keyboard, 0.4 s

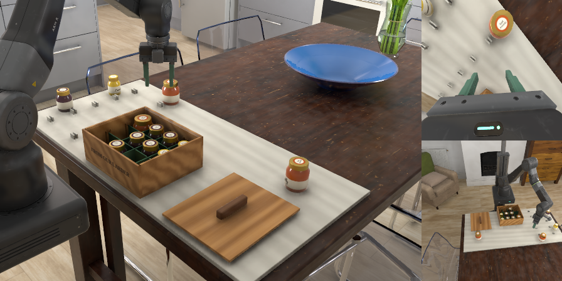R -147 568 1345, -1 100 -1, 100 1 4, 63. Base. Camera 697, 1 50 87, 100 -2 0

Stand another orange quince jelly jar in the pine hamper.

> d21 f2 w85 q2
